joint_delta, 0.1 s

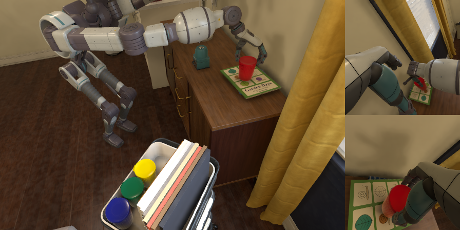R joints 132 -6 -86 39 72 -65 34, 1011 207 146, -1 0 -100, 97 25 -1, 81, tips 21 7 153, 30 108 154, 6 109 154. L joints 145 44 -56 106 69 -104 52, 713 180 516, 26 -1 -97, -97 0 -26, 119, tips 22 14 152, 30 -130 154, 6 -130 154. Torso joints 271. Camera 1248 -816 763, -42 57 -71, 84 53 -8

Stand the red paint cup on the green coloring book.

R495505497513492507511485t501512500i499492500m500496500
